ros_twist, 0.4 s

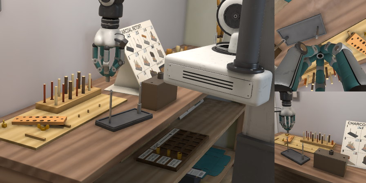R 475 95 194, 1 0 -100, 96 28 1, 8, tips 0 -14 146, 13 -4 146, 8 9 146, -7 9 147, -11 -4 146. Base. Camera -531 1188 580, 60 -75 -29, -77 -64 6

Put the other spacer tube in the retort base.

twist: {linear: {x: -0.031, y: -0.009, z: -0.007}, angular: {x: 0.00, y: 0.00, z: 0.00}}
gripper: {position: 0.000}
thumb: {thumb_x: 0.000, thumb_y: 0.000, thumb_z: 0.000}
index: {index_x: 0.000, index_y: 0.000, index_z: 0.000}
middle: {middle_x: 0.000, middle_y: 0.000, middle_z: 0.000}
ring: {ring_x: 0.000, ring_y: 0.000, ring_z: 0.000}
little: {little_x: 0.000, little_y: 0.000, little_z: 0.000}
cmd_vel: {linear: {x: 0.000, y: 0.000}, angular: {z: 0.000}}
